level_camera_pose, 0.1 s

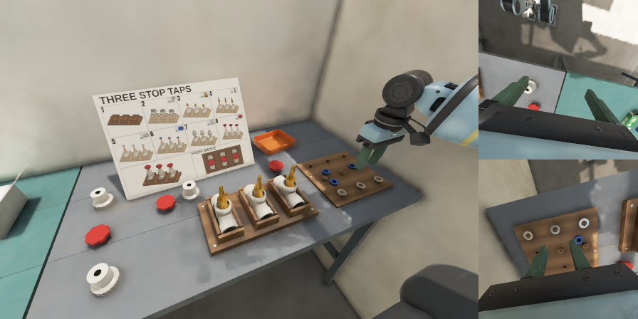R 363 345 420, 0 100 0, -93 0 -37, 42. L -320 251 12, 0 100 0, -93 0 -37, 110. Base. Camera 1247, 0 62 78, 100 0 0
R591586355500600500407500463042 L420563253500600500407500463110 B500500500

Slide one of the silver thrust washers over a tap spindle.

R602592358500600500407500464042
